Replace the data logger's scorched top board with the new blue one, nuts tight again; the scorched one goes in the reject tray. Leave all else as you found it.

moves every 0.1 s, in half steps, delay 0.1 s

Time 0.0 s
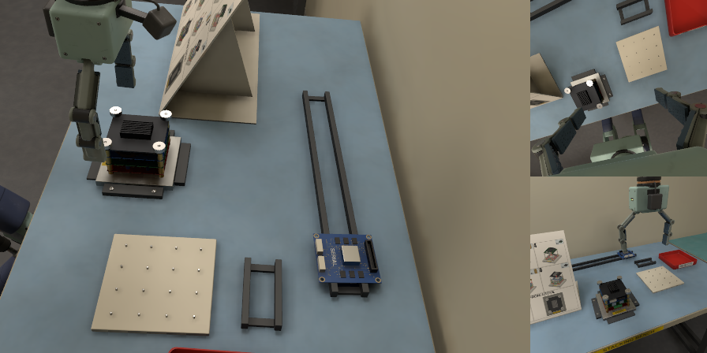C547 R458615380500600500491500400138e375534403

hold
B500498501
B500492502
B501485504
B501479506
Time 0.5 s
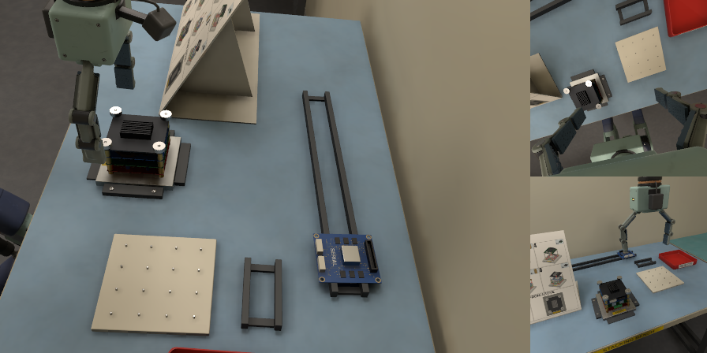C547 R458615378500600500492500400138e374534402

B501474508
B501469510
B501467510
B501469509
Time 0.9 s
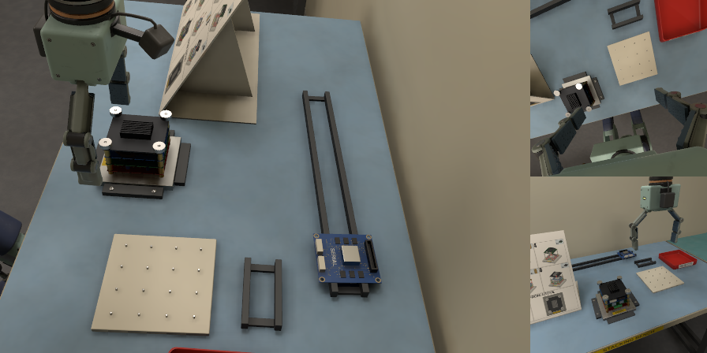C547 R459615369500600500494500400138e374534391

B501471509
B501475508
B501480506
B501486504
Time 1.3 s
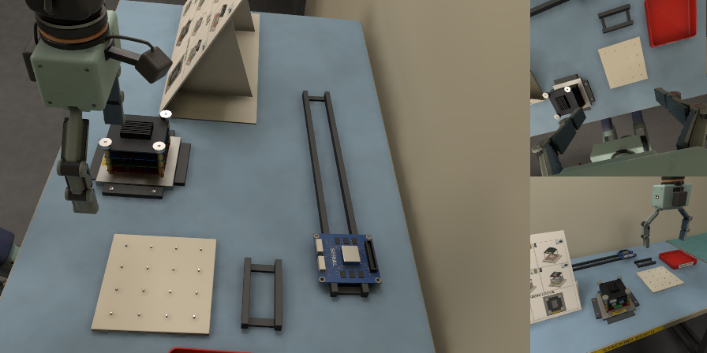C547 R459615359500600500497500400138e374534378

hold
hold
hold
hold
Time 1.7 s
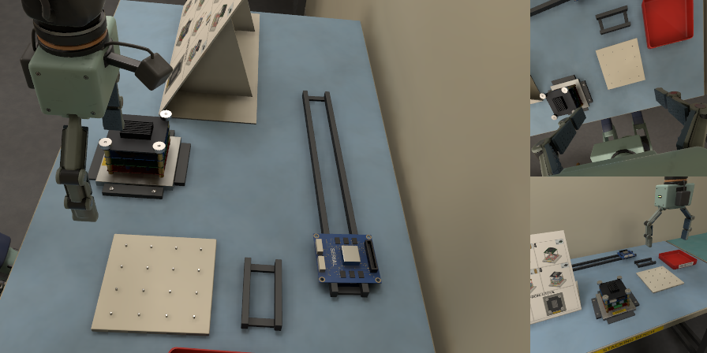C547 R460615357500600500497500400138e374534375

hold
hold
R497504518500518500460
R495508536500540500460
R491510557500562500460
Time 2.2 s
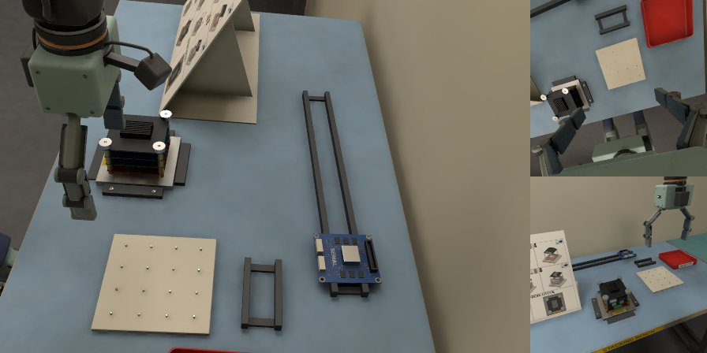C547 R459616359500600500492500400138e374534375

R488514571500580500460
R486516580500588500460
R486516583500592500460
R486516580500592500460
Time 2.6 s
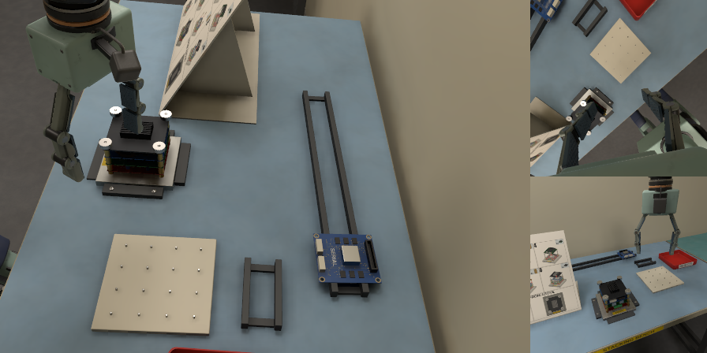C547 R457618374500600500439500420091e370533377

R485516582500592500460
R485516582501594498466
R486516583501596498500
R485516582503592500500
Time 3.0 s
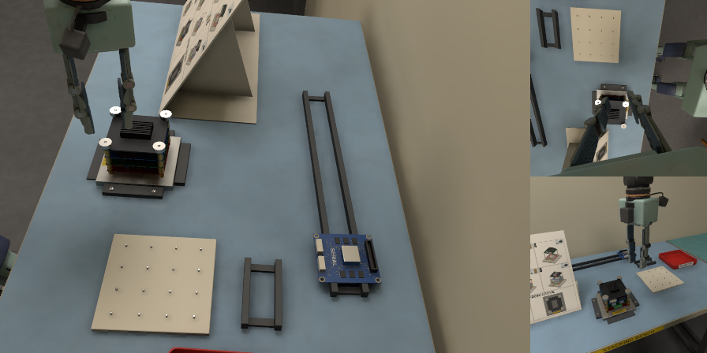C547 R454622392500600499402500479032e369533379

R486518583503592500500
R486518583501594498500
R486518580500592500500
R490528565502576501500
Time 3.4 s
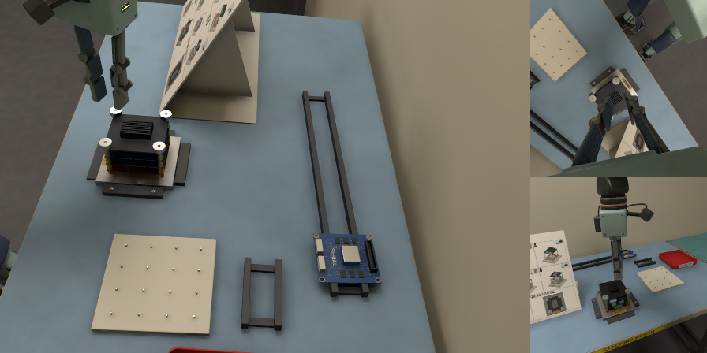C547 R451626410500600499412500548027e371533381

R493538548503558500500
R496536525501532498500
R497528510
R499518502
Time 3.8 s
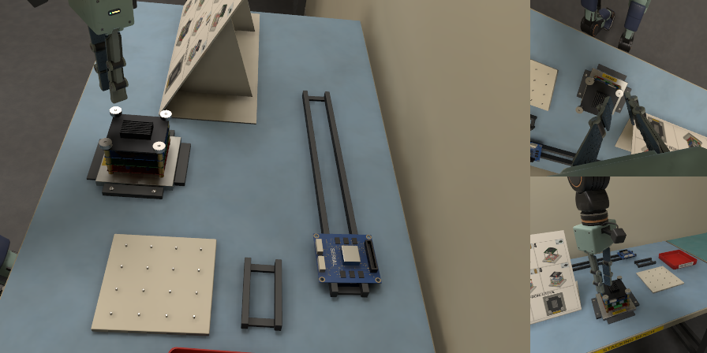C547 R449633421500600499441501581027e375534383

R500508500502500501500
hold
hold
hold
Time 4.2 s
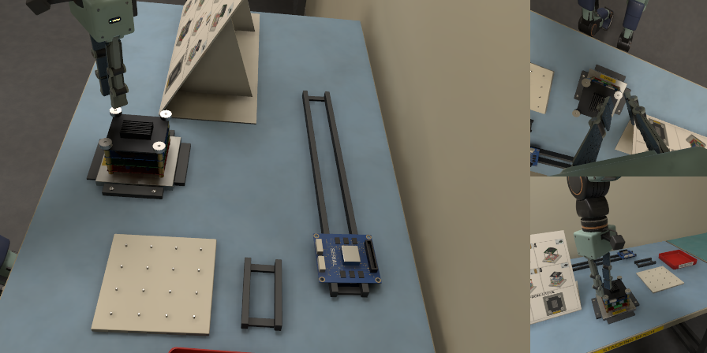C547 R449636422500600500441500581027e377534383

hold
hold
R500518497500498500500
R500534497500494500500
R498536499
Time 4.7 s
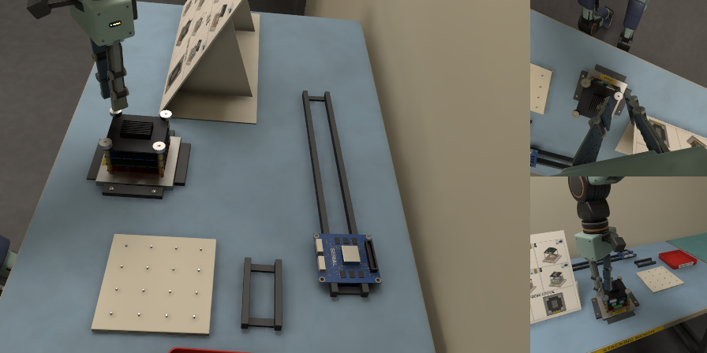C547 R449638421500600500440500580027e377534383

R499528502
R500518500
R500506500
hold
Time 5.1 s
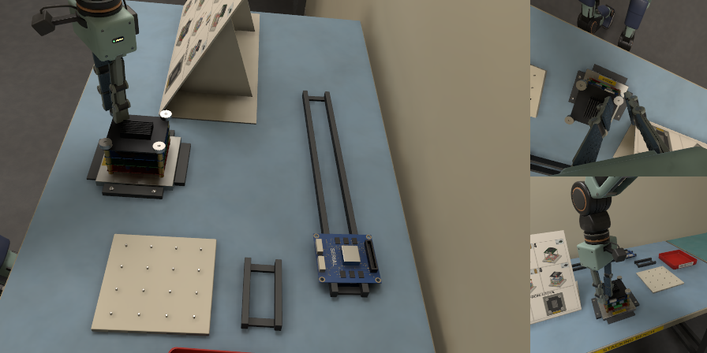C547 R449643421500600500439500580027e380535384

R500498500500500500482
hold
hold
hold
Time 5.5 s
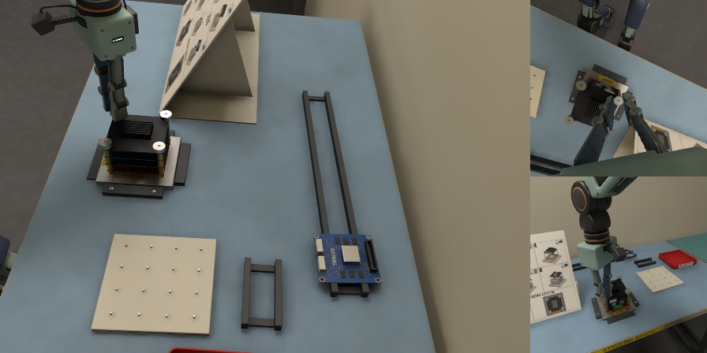C547 R449643421500600500439500580019e379535384

hold
hold
hold
hold
R500500500500470500500
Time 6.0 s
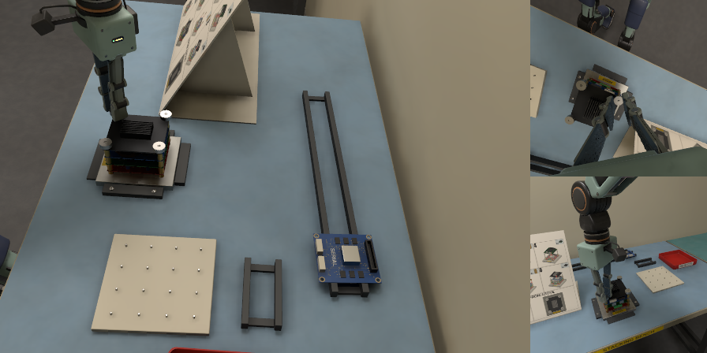C547 R449643421500600500439500580018e379535384

R500500500500438500500
R500500500500414500500
R500500500500402500500
R500500500500394500500
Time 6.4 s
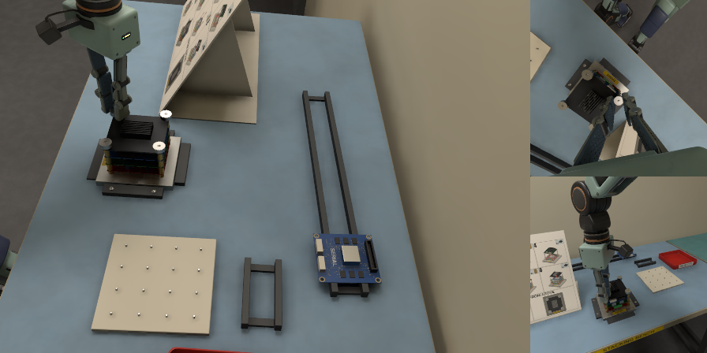C547 R449643421500600500413500549018e380535384

R500500500500392500500
R500500500500392500500
R500500500500392500500
R500500500500394500500
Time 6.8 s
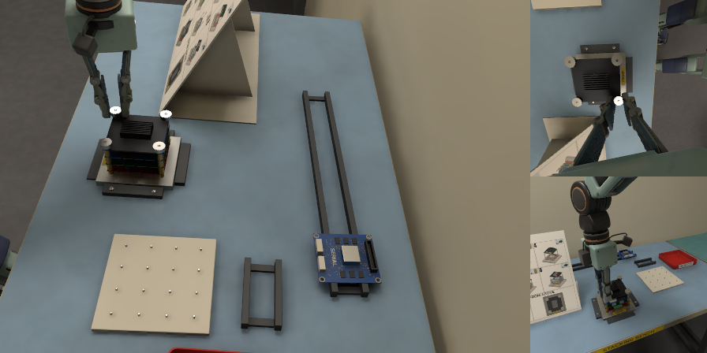C547 R449643421500600500405500470018e380535383

R500500500500392500500
R500500500500392500500
R500500500500394500500
R500500500500392500500
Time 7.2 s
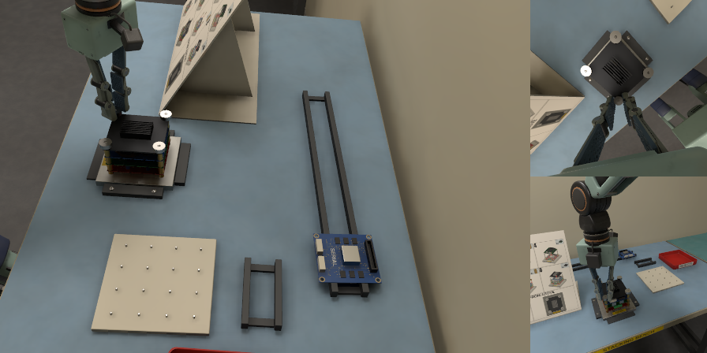C547 R449643421500600500456500410018e380535383

R500500500500392500500
R500500500500394500500
R500500500500392500500
R500500500499394502500
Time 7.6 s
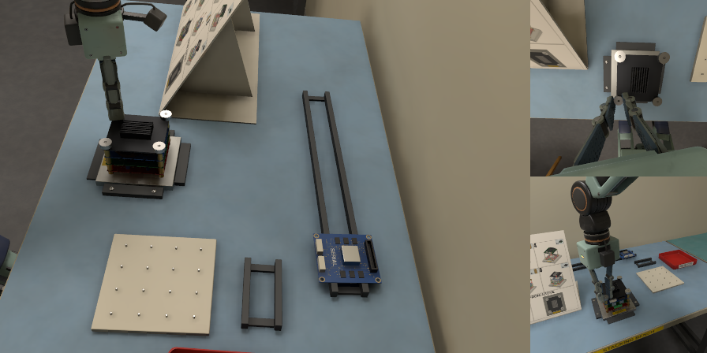C547 R449643421500600500536500407018e380535382

R500500500499394502500
R500500500500392500500
R500500500500392500500
R500500500500392500500
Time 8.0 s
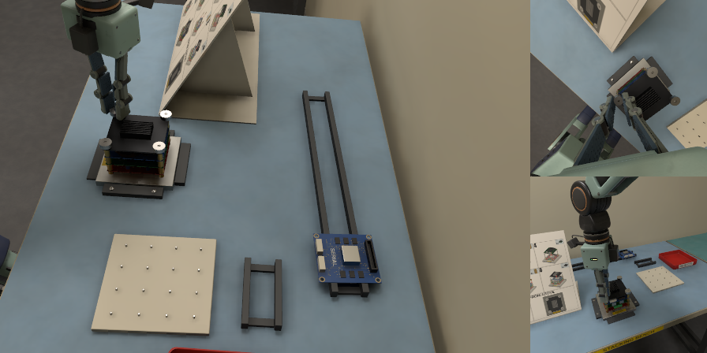C547 R449643421500600500592500461018e380535381

R500500500500392500500e506500489
R500500500500394500500
R500500500500394500500
R500500500500394500500
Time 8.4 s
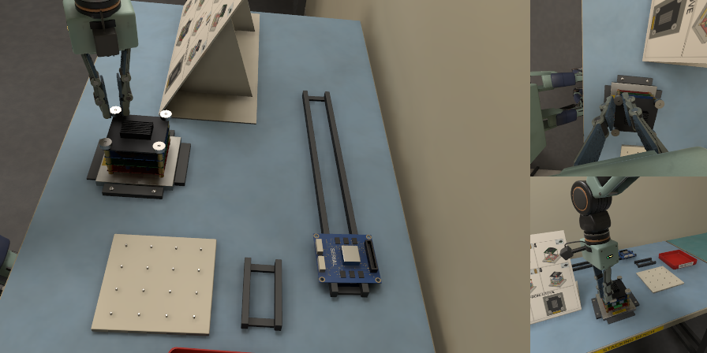C547 R449643421500600500591500542018e381535380

R500500500500392500500
R500500500500392500500
R500500500499396502500
R500500500498406499500
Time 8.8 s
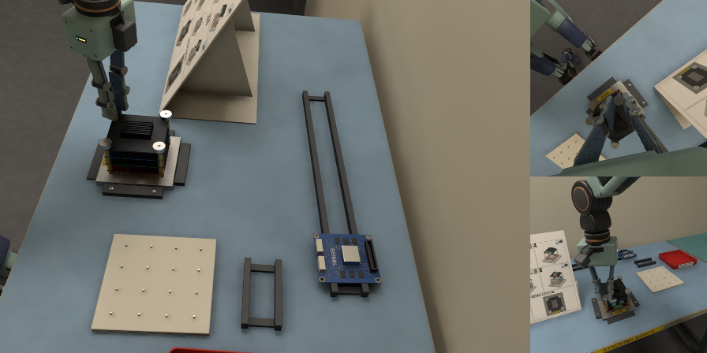C547 R449643421500600501533499594018e382535379

R500500500498428499500
R500500500500460500500
R500500500500486500500
hold
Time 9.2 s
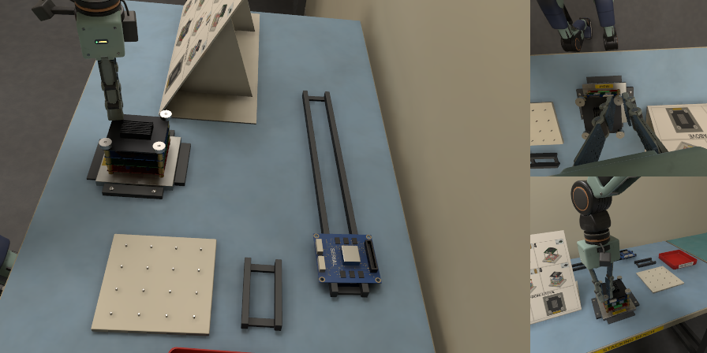C547 R449643421500600500479500598018e382535378

hold
R500500500500530500510
R500500500500562500500
R500500500500584500500
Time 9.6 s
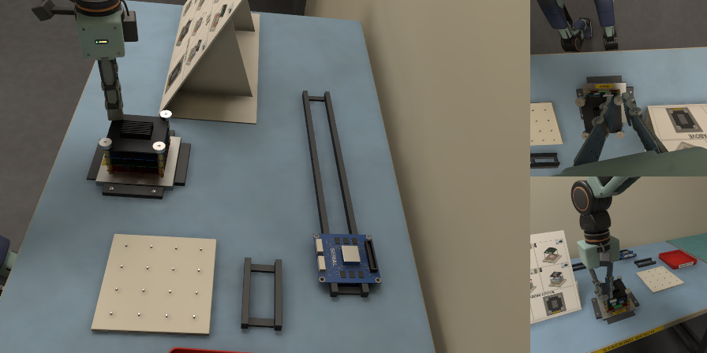C547 R449643421500600500487500599020e382535378

R501500498500598500500
R500500500500606500500
R500500500500604500500
R500500500500606500500
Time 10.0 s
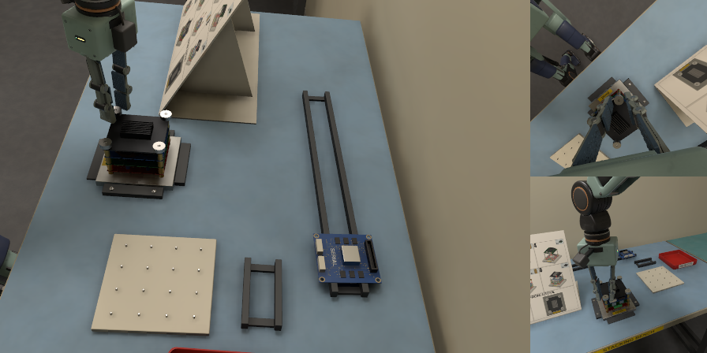C547 R449643421500600500554500584028e382535379

R500500500500606500500
R500500500500608500500
R500500500500606500500
R500500500500606500500
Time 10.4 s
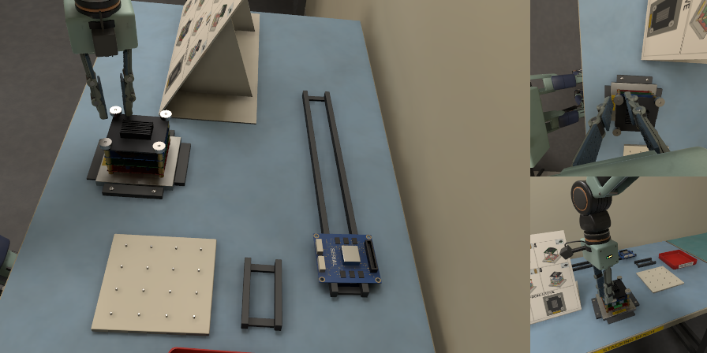C547 R449643421500600500598500518028e381535380

R500500500500604500500
R500500500500608500500
R500500500500608500500
R500500500500604500500
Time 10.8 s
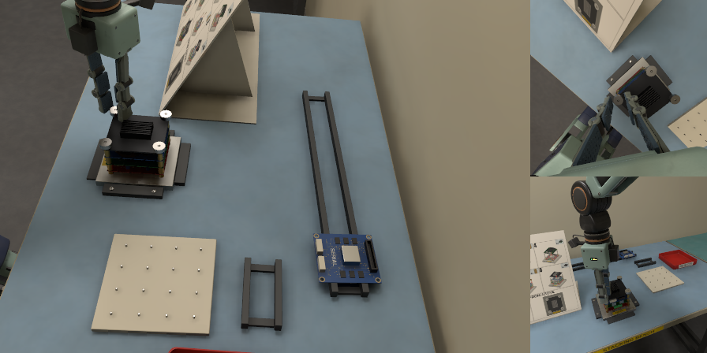C547 R449643421500600500581500441028e380535381

R500500500500604500500
R500500500500606500500
R500500500500606500500
R500500500501606498500
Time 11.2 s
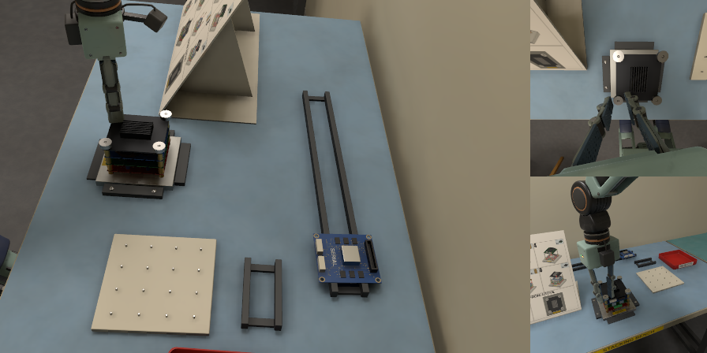C547 R449643421500600500514500401028e380535382

R500500500501604498500
R500500500500606500500
R502500501500606500500
R500500500500606500500
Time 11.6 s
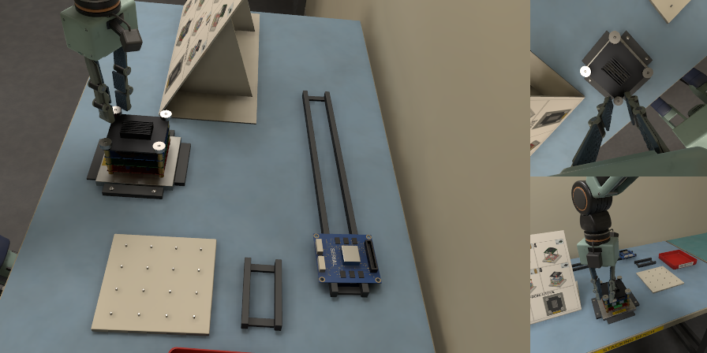C547 R449643421500600500438500421028e380535383

R499500502500606500500
R500500500500606500500
R500500500500604500500
R500500500500604500500
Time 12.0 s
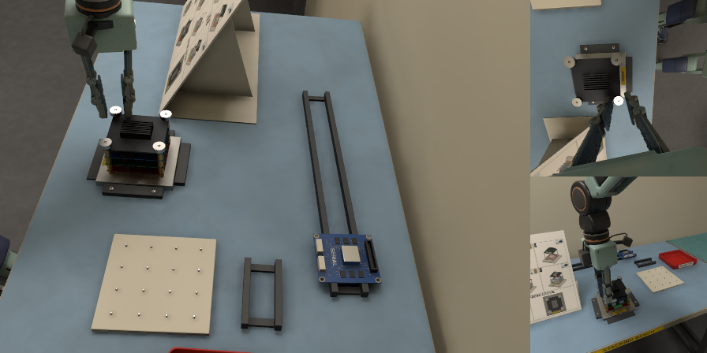C547 R449643421500600500400500491028e379535384

R500500500500602500500
R500500500500590500500
R500500500500566500484
R500500500500510500500
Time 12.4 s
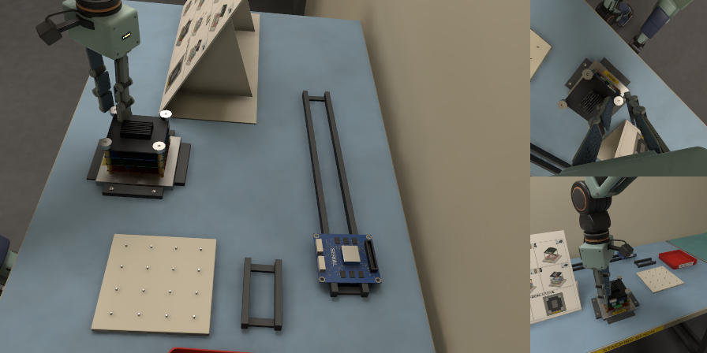C547 R449643421500600500421500562028e379535384

R500500500500456500500
R500500500500420500500
R500498500500402500500
R500498500500394500500
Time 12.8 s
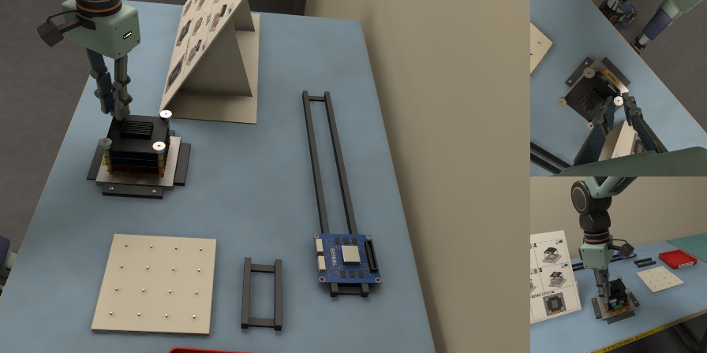C547 R449643421500600500410500544018e379535384

R500498500500396500493
R500498500500394500504
R500498500500394500500
R500498500500392500500
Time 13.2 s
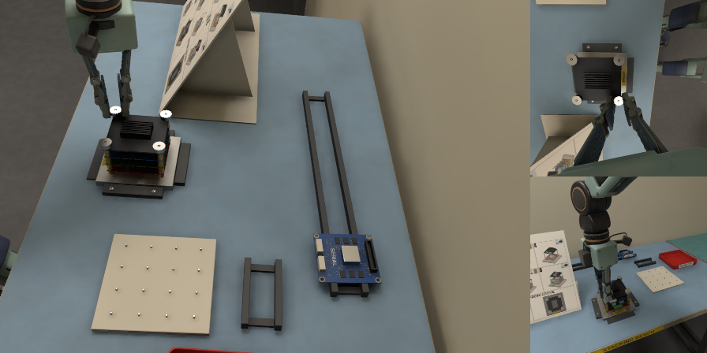C547 R449643421500600500406500466018e379535384

R500498500500394500500
R500498500500394500500e503502490
R500498500500394500500
R500498500500394500500
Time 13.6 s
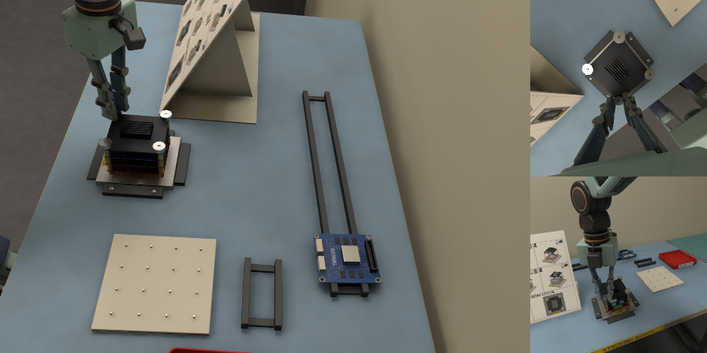C547 R449643421500600500460500408018e380535382

R500498500500396500500
R500498500500394500500
R500498500500394500500
R500498500499394502500
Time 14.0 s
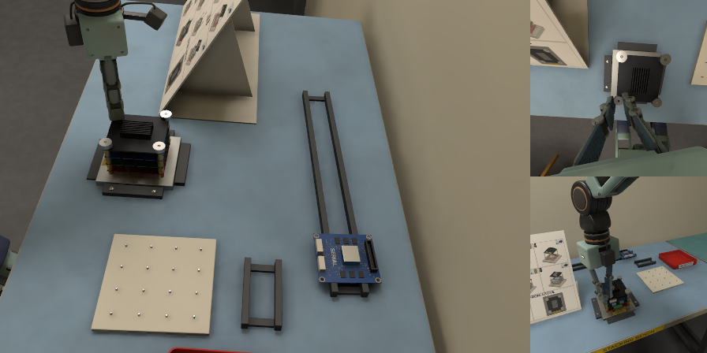C547 R449643421500600500539500408018e380535382

R500498500499396502500
R500498500500394500500
R500498500500394500500
R500498500500394500500
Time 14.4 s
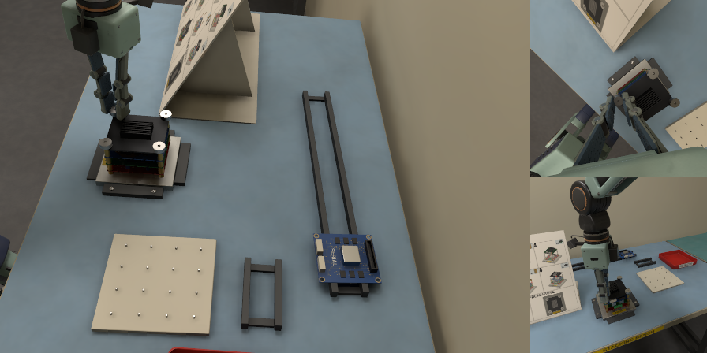C547 R449643421500600500593500464018e381535381

R500498500500394500500
R500498500500392500500
R501498498500394500500
R501498498500394500500
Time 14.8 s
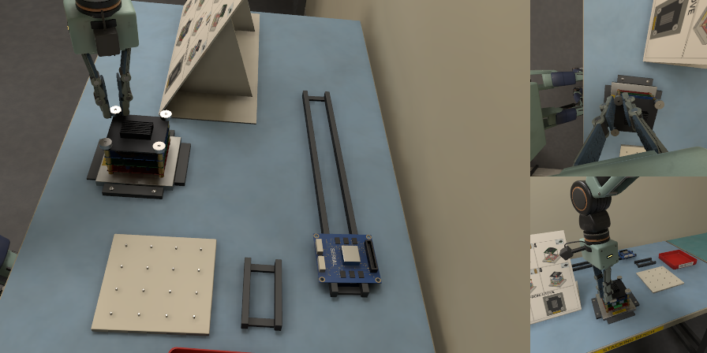C547 R449643421500600500590500543017e381535380

R501498498500396500500
R500498500500396500500
R500498500500398500500
R500498500500408500500
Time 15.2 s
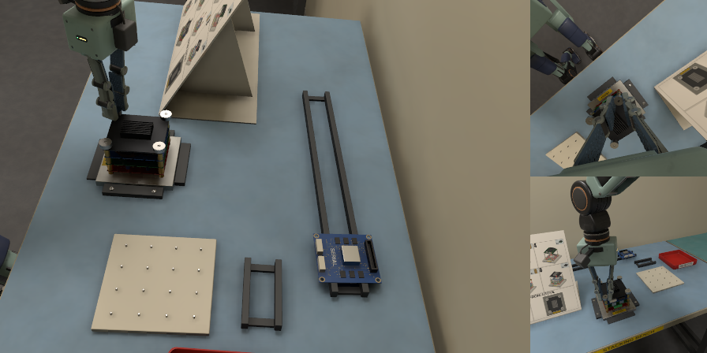C547 R449643421500600500532500595017e382535379

R500498500500430500500
R500498500500460500500
hold
hold
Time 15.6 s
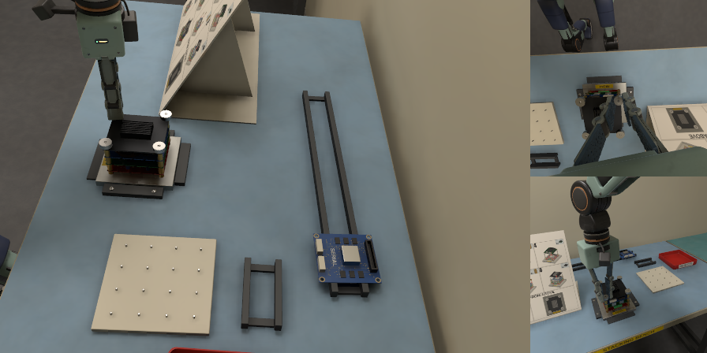C547 R449643421500600500479500598017e382535378

hold
hold
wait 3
R500498500500528500510
R500498500500560500500
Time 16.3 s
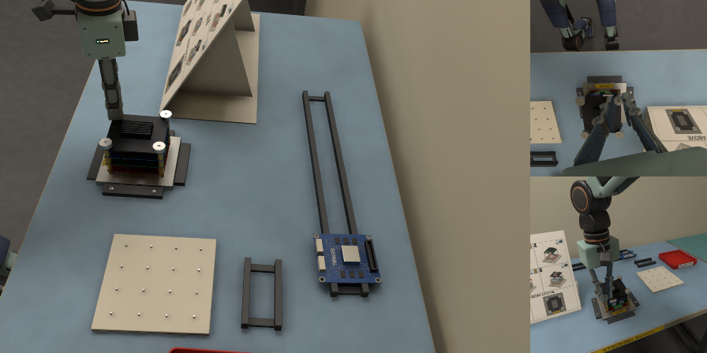C547 R449643421500600500481500598017e382535378

R500498500500584500500
R500500500500598500500
R500500500500606500500
R500500500500608500500
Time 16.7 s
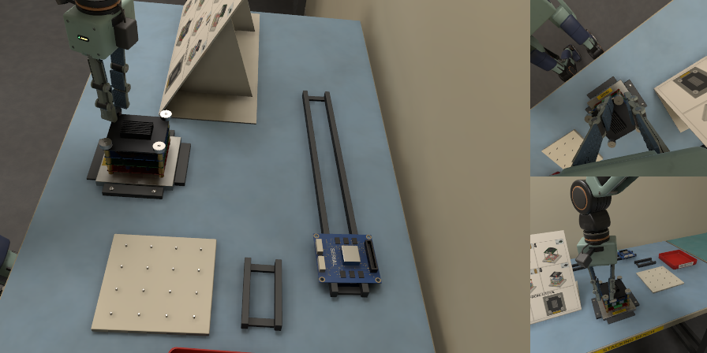C547 R449643421500600500546500589027e381535379

R500500500500606500500
R500500500500606500500
R500500500500604500500
R500500500500604500500
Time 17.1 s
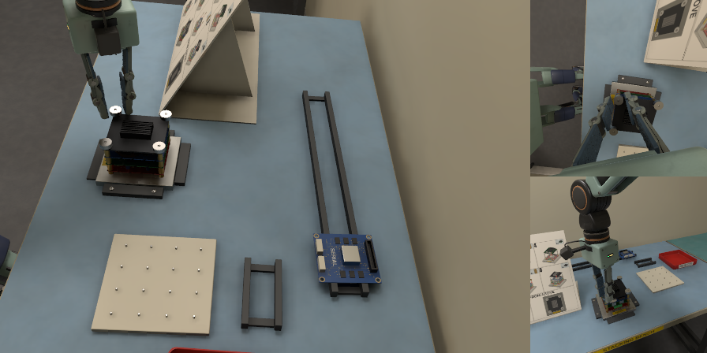C547 R449643421500600500596500528027e381535381

R500500500500606500500
R500500500500606500500
R500500500500606500500
R500500500500608500500
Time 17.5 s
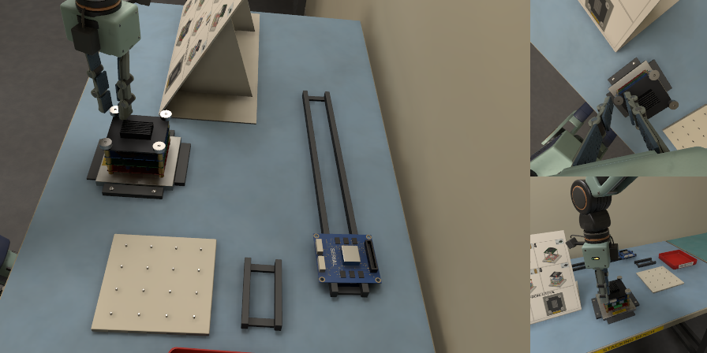C547 R449643421500600500587500450027e380535381

R500500500500606500500
R500500500500606500500
R500500500500606500500
R500500500500604500500
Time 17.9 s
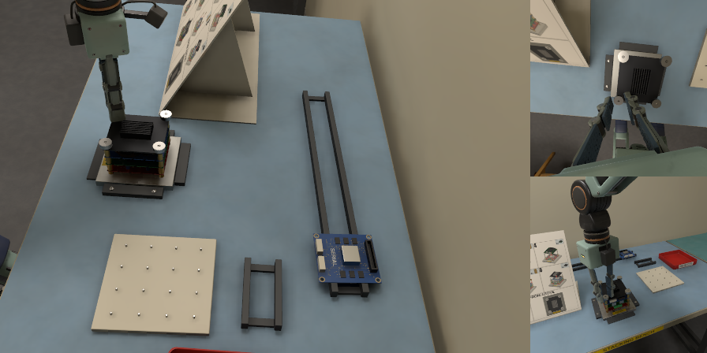C547 R449643421500600500524500403027e380535382

R500500500500604500500
R500500500500606500500
R500500500500608500500
R500500500500604500500
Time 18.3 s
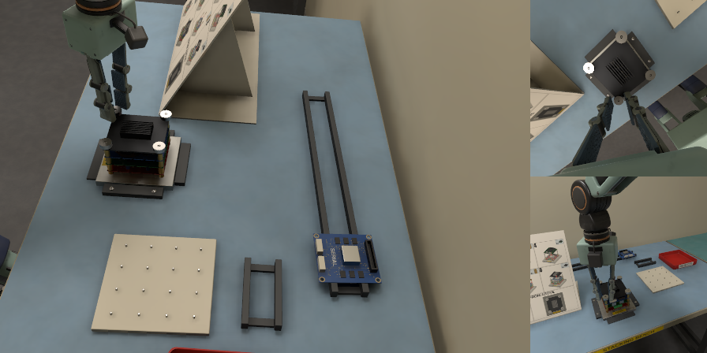C547 R449643421500600500454500411027e380535383

R500500500500606500500
R500500500498608499500
R500500500498606499500
R500500500500604500500
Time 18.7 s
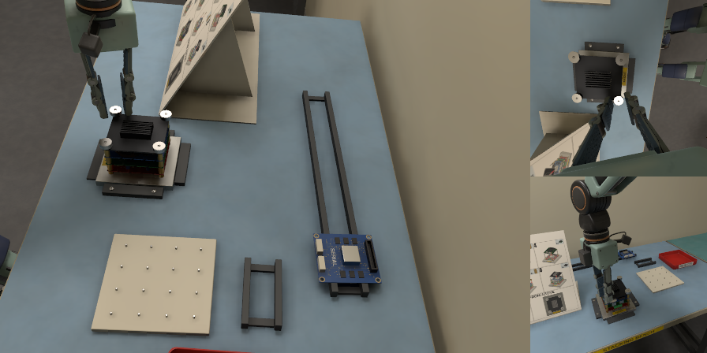C547 R449643421500600500402500481027e379535384

R500500500501604498500
R500500500501604498500
R500500500500592500500
R500500500500566500485
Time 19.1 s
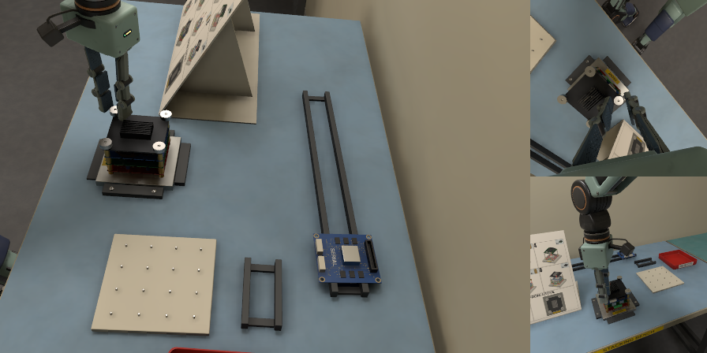C547 R449643421500600500417500555027e379535384

R500500500500512500500
R500500500500456500500
R500500500500420500500
R500500500500402500500
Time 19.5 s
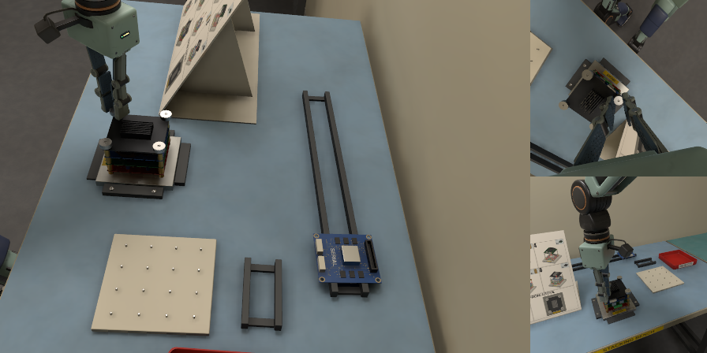C547 R449643421500600500414500552018e379535384

R500500500500394500494
R500500500500394500500e506500492
R500500500500396500500
R500500500500394500500
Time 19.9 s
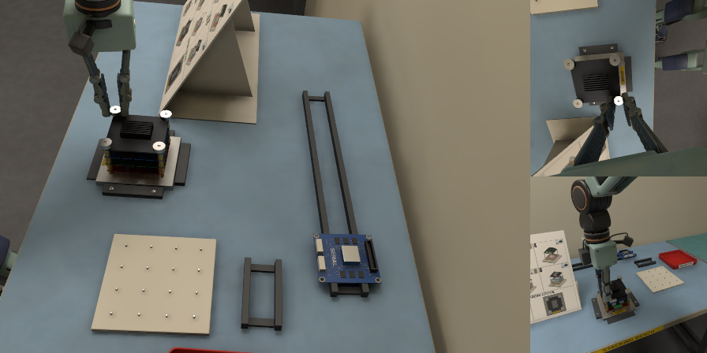C547 R449643421500600500403500475017e379535383

R500500500500394500500
R500500500500394500500
R500500500500394500500
R500500500500396500500
